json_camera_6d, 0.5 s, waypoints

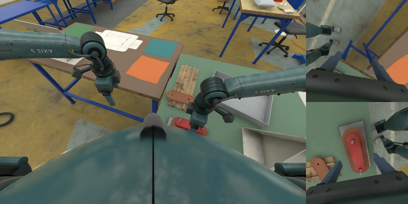R 169 87 501, 0 57 82, -36 77 -53, 88. L -166 -35 496, 0 57 82, -4 -82 57, 86. Base. Head 0 55. Camera 1420, 0 -57 -82
{"right": {"position": [0.169, 0.087, 0.501], "rotation": [0.934, 0.294, -0.204, -0.358, 0.766, -0.534], "gripper": 0.088}, "left": {"position": [-0.166, -0.035, 0.496], "rotation": [-0.999, 0.031, -0.021, -0.037, -0.820, 0.570], "gripper": 0.086}, "base": [0.000, 0.000, 0.000], "head": [0.001, 0.960]}

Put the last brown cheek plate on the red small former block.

{"right": {"position": [0.169, 0.078, 0.487], "rotation": [0.933, 0.295, -0.206, -0.359, 0.765, -0.534], "gripper": 0.088}, "left": {"position": [-0.166, -0.034, 0.496], "rotation": [-0.999, 0.031, -0.021, -0.037, -0.820, 0.571], "gripper": 0.086}, "base": [0.000, 0.000, 0.000], "head": [0.001, 0.959]}
